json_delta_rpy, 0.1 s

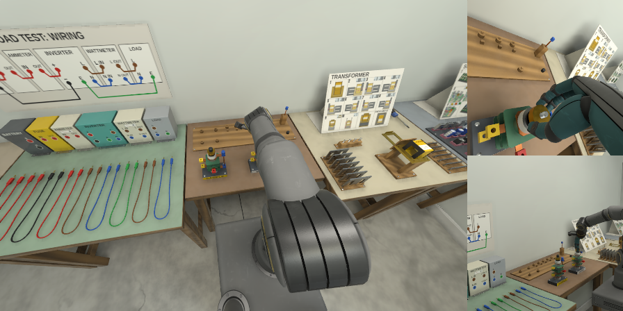R 406 -53 147, 0 1 -100, 62 -79 -1, 23, tips 14 23 104, 21 57 105, 5 59 105. Base. Head -10 52. Camera 14 146 614, 61 -11 -79, -17 -99 0

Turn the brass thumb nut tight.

{"arm": {"position": {"x": 0.2, "y": 0.1, "z": 0.6}, "rotation": {"roll": 0.0, "pitch": 0.1, "yaw": -10.3}, "grip": 0.10}}
